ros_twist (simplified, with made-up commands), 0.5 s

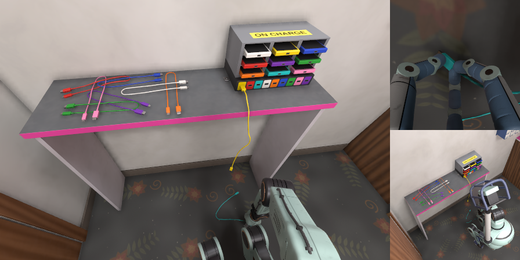R 263 -204 31, -1 1 -100, 59 81 0, 8, tips 0 -24 150, 6 3 145, -6 3 145. Base. Head -15 50. Camera 99 190 1253, 62 -17 -77, -26 -97 0

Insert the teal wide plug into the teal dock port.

twist: {linear: {x: 0.001, y: 0.000, z: 0.025}, angular: {x: 0.00, y: 0.00, z: 0.00}}
gripper: {position: 0.000}
thumb: {thumb_x: 0.000, thumb_y: 0.000, thumb_z: 0.000}
index: {index_x: 0.008, index_y: 0.002, index_z: 0.004}
middle: {middle_x: -0.006, middle_y: 0.002, middle_z: 0.004}
cmd_vel: {linear: {x: 0.000, y: 0.000}, angular: {z: 0.000}}
head: {pan: 0.00, tilt: 0.00}
